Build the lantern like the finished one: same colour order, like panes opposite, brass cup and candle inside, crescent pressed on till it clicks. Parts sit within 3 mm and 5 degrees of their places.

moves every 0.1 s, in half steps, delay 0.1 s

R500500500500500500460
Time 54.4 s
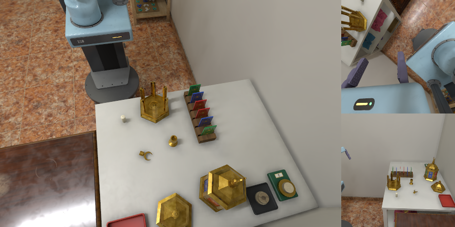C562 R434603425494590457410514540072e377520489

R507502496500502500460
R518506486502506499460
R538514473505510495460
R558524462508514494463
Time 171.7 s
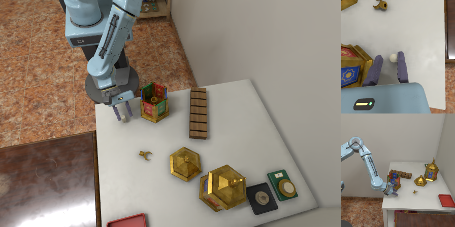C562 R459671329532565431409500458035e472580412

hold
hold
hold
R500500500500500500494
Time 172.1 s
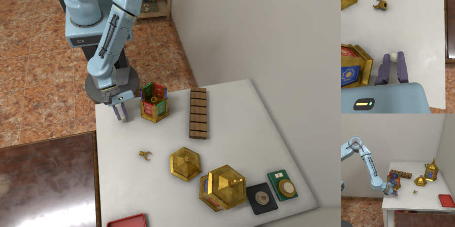C562 R459671329532565431409500458016e472580413

hold
hold
hold
R500486500
R500466500
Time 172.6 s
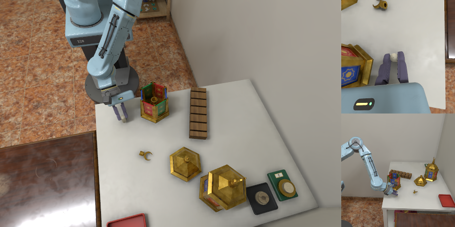C562 R459671329532565431409500458015e472579413

R500434500
R500412500
R502396501
R505394503
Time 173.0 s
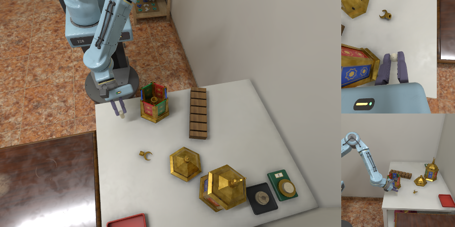C562 R459656329532564431409500458015e467565419

R527402514500496500500
R551420524500490500500
R575452535500486500500
R592484544500484500500
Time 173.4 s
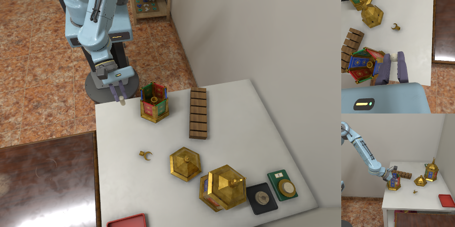C562 R466636333536564432412500453015e462551430

R601504548500482500500
R596510545500482500500e531510537
R570518533500486500500
R540524519500492500500
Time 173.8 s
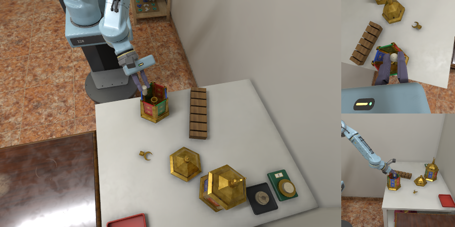C562 R487637343544565437418500443015e468553437

R517518507501496498500
hold
R500502500
hold
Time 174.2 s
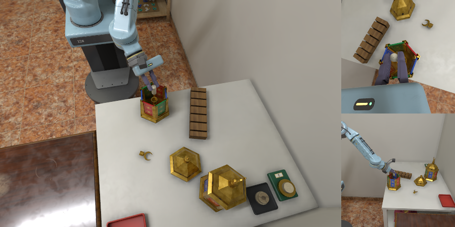C562 R490640344546564439420501440015e470554437

hold
hold
R499510502499500502500
R499520504
R499532504
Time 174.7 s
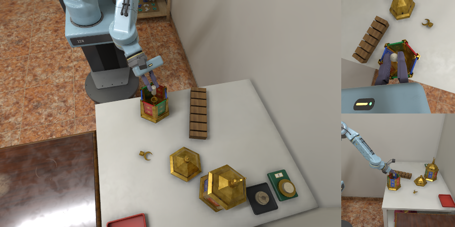C562 R490642345545565439420500440015e471556437

R499538502
R500540500
R500534500
R500520500
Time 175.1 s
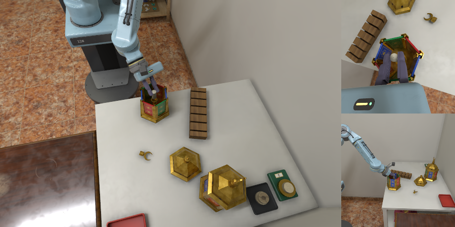C562 R490650345545565439420500440015e475562435

hold
hold
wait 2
R500502500
R499506502498500499500
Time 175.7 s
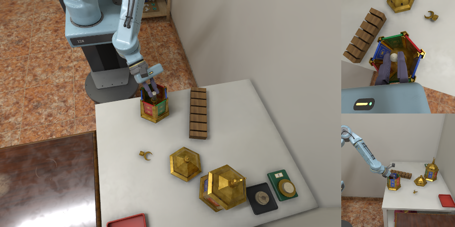C562 R490651345545565439420500440015e475563435

R499510502
R500510500
R501510498
R500510500
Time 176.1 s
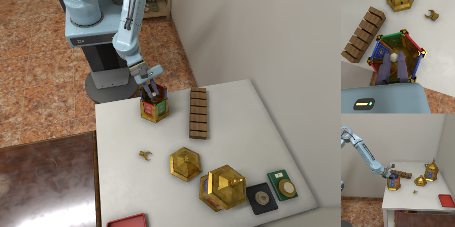C562 R490653345546564438420500440015e477565435

R500510500
R500510500
R500510500
R500510500
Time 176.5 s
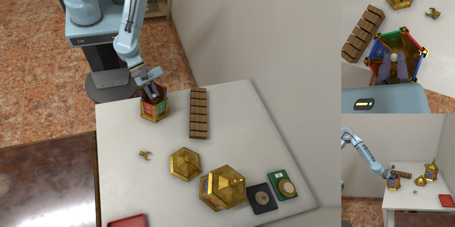C562 R490655345546564438420500440015e477566434

R498508499
R500500500
hold
hold
